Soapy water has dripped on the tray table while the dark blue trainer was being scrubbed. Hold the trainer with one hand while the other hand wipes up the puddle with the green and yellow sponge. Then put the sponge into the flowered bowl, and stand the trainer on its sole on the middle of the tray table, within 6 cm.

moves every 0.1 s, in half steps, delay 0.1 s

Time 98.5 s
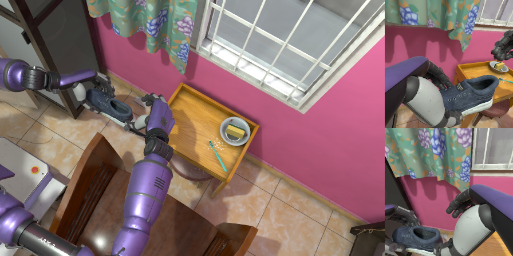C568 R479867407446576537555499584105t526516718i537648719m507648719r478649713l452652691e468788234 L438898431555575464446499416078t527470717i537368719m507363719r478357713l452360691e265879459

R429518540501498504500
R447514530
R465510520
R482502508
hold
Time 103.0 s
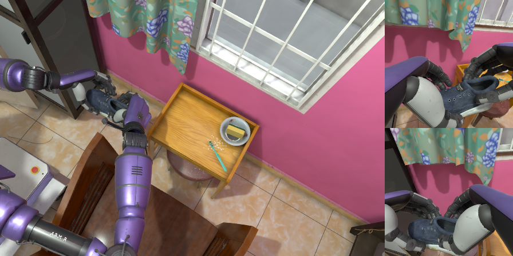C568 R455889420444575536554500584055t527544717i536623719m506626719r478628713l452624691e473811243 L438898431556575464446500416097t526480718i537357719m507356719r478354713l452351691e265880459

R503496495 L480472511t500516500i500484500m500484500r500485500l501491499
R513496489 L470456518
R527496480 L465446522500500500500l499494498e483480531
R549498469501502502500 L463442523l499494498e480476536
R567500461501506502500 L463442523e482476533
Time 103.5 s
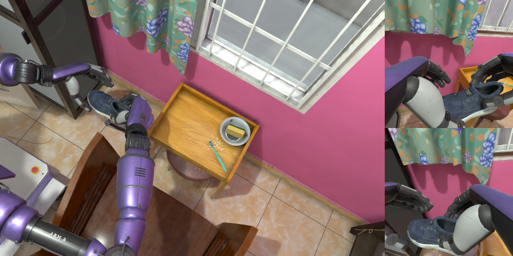C568 R459889418444575536554500584055t527543717i536623719m506626719r478628713l452624691e472809242 L432888435557574464447500415130t526496718i537340719m507340719r478339713l453340689e262878463

R585504457501516502500 L469452521e486480528
R590506460500526500500 L477466514501502502500e490484522
R582508467498530501500 L487484506
R568506477498530501500
R556506486497528499500t500525494i500487497m501491498
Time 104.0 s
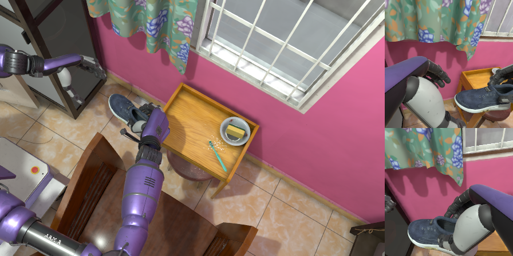C568 R482890410451573547570500572055t527543717i536623719m506626719r478628713l452624691e470796237 L426879439557574464447500415130t526497718i537340719m507340719r478339713l452336688e258874469

R547506489497526499500
R541504491499524498500
R541504491499524498500
R543506490499526498500
R544504492499526498500
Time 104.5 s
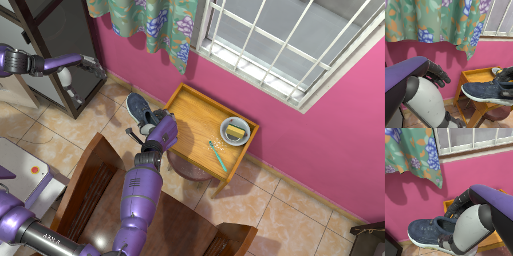C568 R496893408463574556584501554055t527543717i536623719m507626719r478628713l452624691e470793236 L426879440556575464446500416130t526497718i537340719m507340719r478339713l452336688e258874469

R548506493499528498500
R558508491499534498500
R564508489500538500500
R566506489502538499500
R566508489501536497500
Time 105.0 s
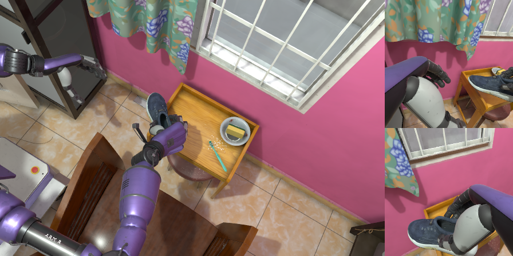C568 R513895406481574564596502526055t527543717i536623719m507626719r478628713l452624691e470796236 L426879440556575464446500416130t526497718i537340719m507340719r478339713l452336688e258874469

R565510491499536498500
R565510493499538498500
R565508493502538499500
R565506493502536499500
R567506493501536497500e511590551
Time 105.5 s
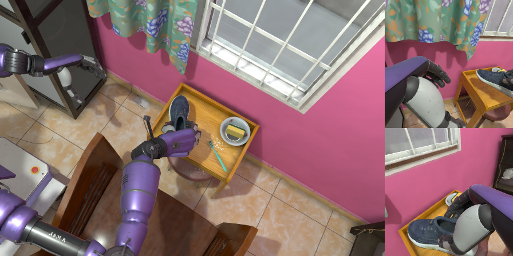C568 R532899404504574567600502492055t527543717i536623719m507626719r478628713l452624691e472808241 L426879440556575464446500416130t526497718i537340719m507340719r478339713l452336688e258874469

R566510495501536497500e509594560
R565518498501538497500e508602569
R561538501501536497500t499525494 L499496498
R556566505501530497500
R540578508501522496500
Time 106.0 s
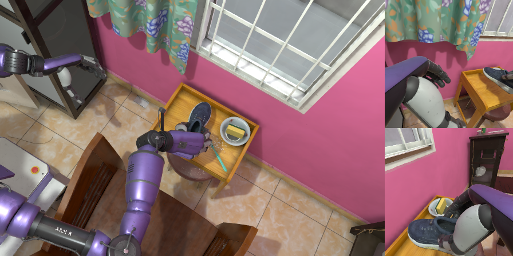C568 R551907403524575561592502462055t527543717i536622719m507626719r478628713l452624691e474826252 L426879440556575464446500416130t526497718i537340719m507340719r478339713l452336688e258874469

R521576506503512495500
R505558503
R501540502e492546534
R501526502e494536534
R499518503
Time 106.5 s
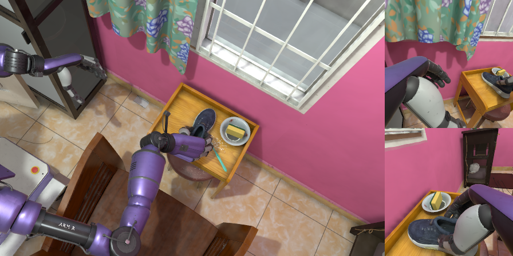C568 R556925404529575560590501456055t527543717i536622719m507626719r478628713l452624691e472841261 L426879440556575464446500416130t526497718i537340719m507340719r478339713l452336688e258874469

R497510499
R499504498
hold
hold
R497498499500500500500
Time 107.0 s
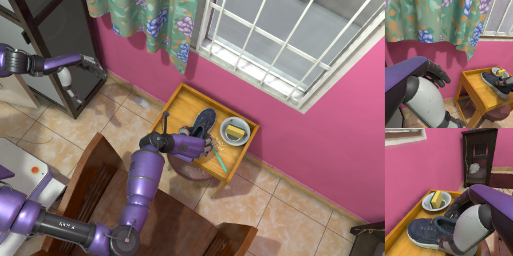C568 R555927405530574560589500455054t527543717i537622719m507626719r478628713l452624691e471843262 L426879440556574464446500416130t526497718i537340719m507340719r478339713l452336688e258874469

hold
hold
hold
Rt500520495i500490498m500493498r501497500
Rt500508498i500496499m500497499r500499500
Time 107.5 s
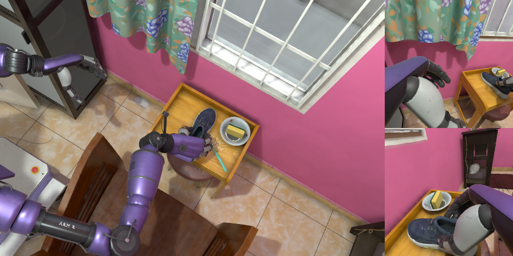C568 R555927405530574560589500455055t527543717i537622719m507626719r478629713l452624691e471843262 L426879440556575464446500416130t526497718i537340719m507340719r478339713l452336688e258874469

Rt500499500i500501500m500501500r500501500l500501500
Rt500498500i500502500m500502500r500502500l500502500
Rt500498500i500504500m500503500r500503500l500504500
Rt500497500i500504500m500504500r500504500l500505500
Rt500491500i500508500m500507500r500506500l500511500
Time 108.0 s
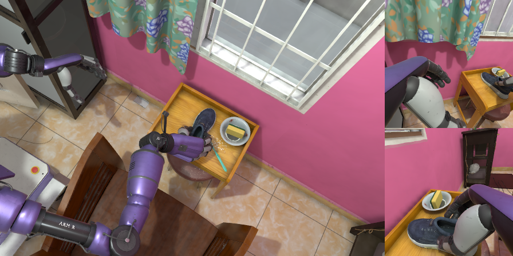C568 R555927405530574560589500455061t526539717i537625719m507629719r478631713l452627691e471843262 L426879440556575464446500416130t526497718i537340719m507340719r478339713l452336688e258874469

Rt500491500m500504500r500503500
Rt500494500r500500499
hold
R499496498t500497500i500504500m500503500r500502500l500504500
R497486491t500489500i500512500m500511500r500512500l501509500
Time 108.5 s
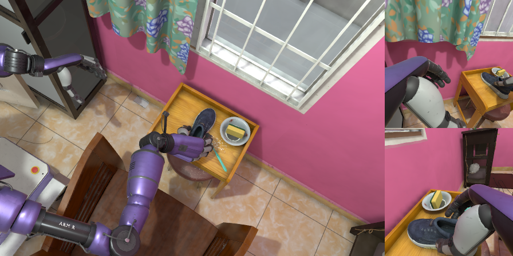C568 R555927405530574560589500455076t526530717i537632719m507634719r478634712l452637691e471843262 L426879440556575464446500416130t526497718i537340719m507340719r478339713l452336688e258874469

R494474481500502500500t500481500i500519500m500519500r500519500l501515501
R488452470m500515500l501510501
R482438464i500508500
R479426456l500504499
R477424455
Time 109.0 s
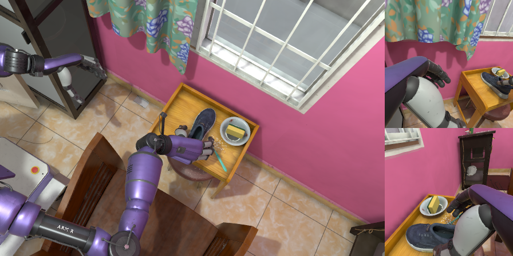C568 R552916398531574560589500454114t526512717i537652719m507652719r478653712l453650693e472836256 L426879440556575464446500416130t526497718i537340719m507340719r478339713l452336688e258874469

R478424453t500500501
R478426453l499503499
R478428453499498503500
R477434455
R481448462
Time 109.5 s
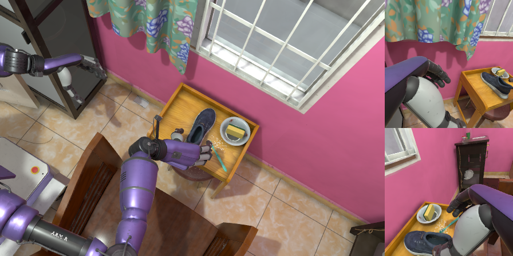C568 R546897386531574560589500454115t526511718i537652719m507653719r478653712l453654692e472814243 L426879440556575464446500416130t526497718i537340719m507340719r478339713l452336688e258874469

R487462473
R493480485
R497492492
hold
R499496498
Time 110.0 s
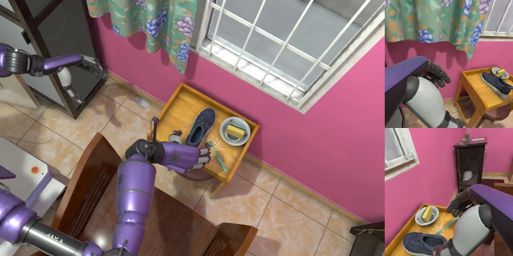C568 R544890382530574559589500454115t526511718i537652719m507653719r478653712l453653692e471801239 L426879440556575464446500416130t526497718i537340719m507340719r478339713l452336688e258874469

hold
hold
hold
hold
R499496498
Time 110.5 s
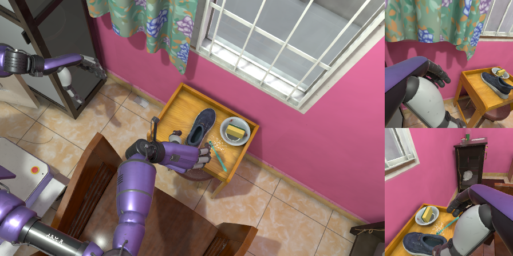C568 R544890382530575559589500454115t526511718i537652719m507653719r478653712l453653692e471801238 L426879440556575464446500416130t526497718i537340719m507340719r478339713l452336688e258874469

hold
hold
hold
hold
hold
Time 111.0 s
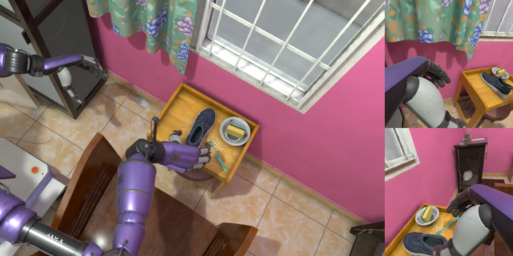C568 R544890382530575559589500454115t526511718i537652719m507653719r478653712l453653692e471801239 L426879440556575464446500416130t526497718i537340719m507340719r478339713l452336688e258874469

hold
hold
hold
hold
hold
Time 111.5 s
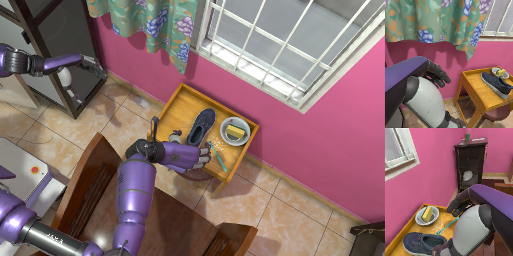C568 R544890382530575559589500454115t526511718i537652719m507653719r478653712l453653692e471801239 L426879440556575464446500416130t526497718i537340719m507340719r478339713l452336688e258874469

hold
hold
hold
hold
hold
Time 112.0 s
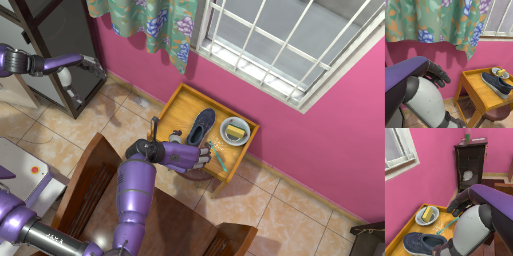C568 R544890382530575559589500454115t526511718i537652719m507653719r478653712l453653692e471801238 L426879440556575464446500416130t526497718i537340719m507340719r478339713l452336688e258874469

done
